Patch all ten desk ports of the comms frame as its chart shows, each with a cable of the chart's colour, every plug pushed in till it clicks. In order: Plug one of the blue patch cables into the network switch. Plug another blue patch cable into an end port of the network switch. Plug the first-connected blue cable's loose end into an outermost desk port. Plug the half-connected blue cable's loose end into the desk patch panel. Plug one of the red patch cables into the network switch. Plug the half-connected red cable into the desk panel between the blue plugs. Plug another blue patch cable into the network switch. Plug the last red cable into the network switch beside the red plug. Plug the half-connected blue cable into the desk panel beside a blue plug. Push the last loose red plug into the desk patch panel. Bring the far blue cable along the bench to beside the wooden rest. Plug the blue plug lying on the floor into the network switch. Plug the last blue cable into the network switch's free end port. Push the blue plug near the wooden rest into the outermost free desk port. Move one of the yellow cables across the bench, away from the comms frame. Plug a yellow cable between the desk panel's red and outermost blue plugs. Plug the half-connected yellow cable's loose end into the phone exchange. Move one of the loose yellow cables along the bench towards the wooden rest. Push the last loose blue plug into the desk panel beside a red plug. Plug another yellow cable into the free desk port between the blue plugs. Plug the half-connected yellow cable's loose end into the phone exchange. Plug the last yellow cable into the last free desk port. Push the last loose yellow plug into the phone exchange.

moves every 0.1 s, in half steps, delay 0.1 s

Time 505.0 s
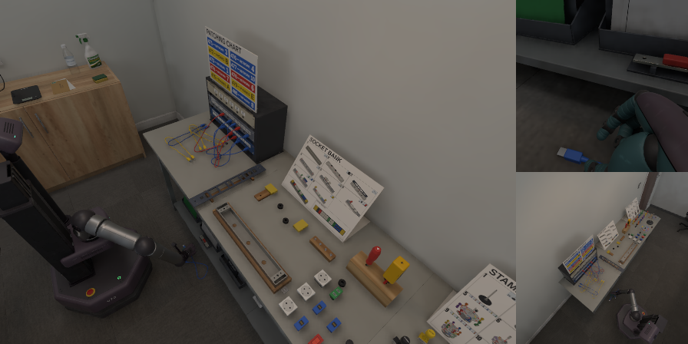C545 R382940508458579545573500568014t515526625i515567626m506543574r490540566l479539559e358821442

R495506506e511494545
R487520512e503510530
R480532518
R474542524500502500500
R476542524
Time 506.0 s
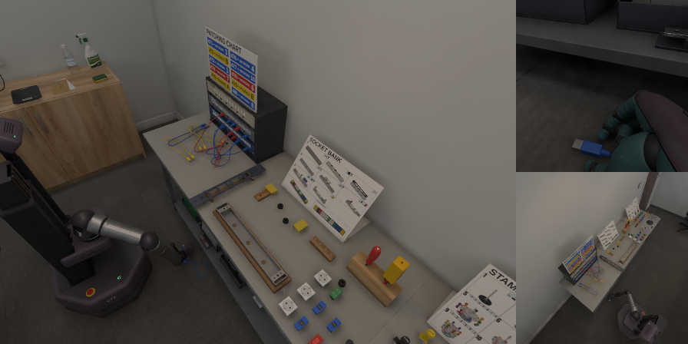C545 R376951514459579545574500567014t515526625i515567626m506543574r490540566l479539559e358828454

hold
Rt499501500i500501500
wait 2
R496504501t499506500i500495500
R496502501
Rt499507500i500494500
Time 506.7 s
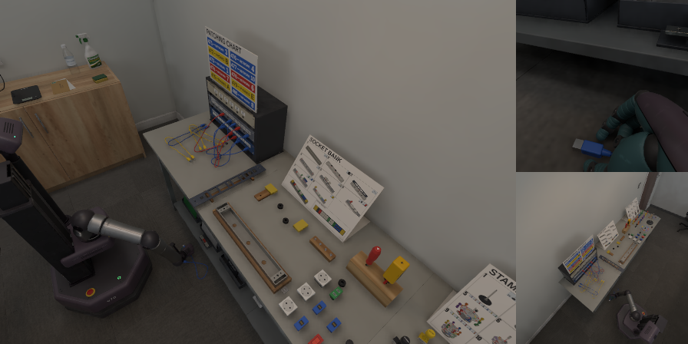C545 R376951514459579545574500567014t516526625i515566626m506543574r490540566l479539559e359828455

Rt499509499i500493500
Rt499509499i501494500
Rt499510499i501493500
Rt499508499i501493500
R499500502t499507498i501495498
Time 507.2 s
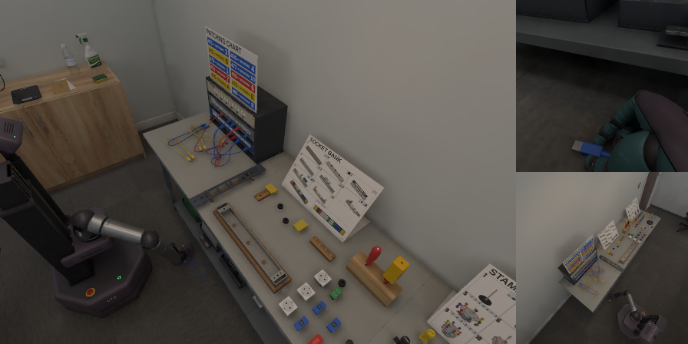C545 R376951514459579545574500567005t517531626i516558627m506543574r490540566l479539559e359828455

R498484501t499512496i501490496m500500498r500500498l500500499
R498464499500502500500t500518494i502486494m500500497r500500497l501500497
R499434488500506500500t501516495m500500497r500500497
R499410475502510501500t501510497i502490496m500500497r500500497l501501497
R498394459504516501500t500508498i501492497m500500497r500500497
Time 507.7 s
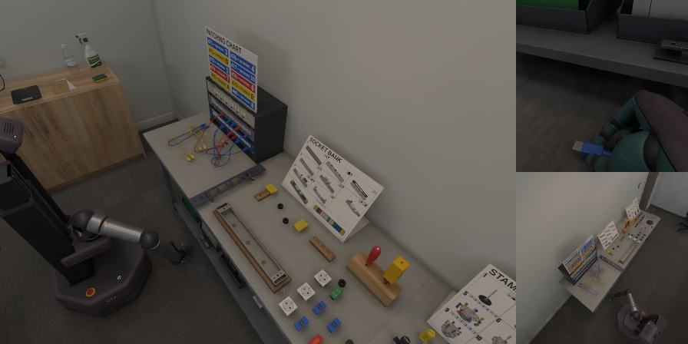C545 R376944513459579546575500566002t516533625i516557626m506544571r490540563l479539557e360823453

R496388449505520503500m500500497r500500497l500500498e495398420
R494390443505524503500t501510497i502490497m500500497r500500497l500500498e487402420
R494394443506524505500t501512496i502489496m500500497l500500498
R493404446506522505500t501513496i502487496m500500497r500501498l500501498
R494414452506520505500t502514496i502485495m500500497r500501498l500501498
